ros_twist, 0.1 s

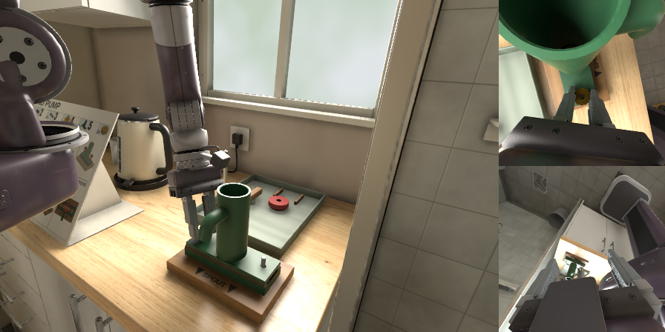R 342 -110 324, 3 43 -90, -80 -53 -28, 94. L 197 382 73, 31 -15 -94, -41 -91 1, 27. Base. Camera 493 44 375, -47 81 -35, 85 52 6

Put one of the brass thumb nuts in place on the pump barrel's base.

right_twist: {linear: {x: 0.004, y: -0.004, z: -0.001}, angular: {x: 0.00, y: 0.00, z: 0.00}}
right_gripper: {position: 0.094}
left_twist: {linear: {x: 0.009, y: 0.004, z: 0.001}, angular: {x: 0.02, y: 0.03, z: -1.97}}
left_gripper: {position: 0.001}
cmd_vel: {linear: {x: 0.000, y: 0.000}, angular: {z: 0.00}}
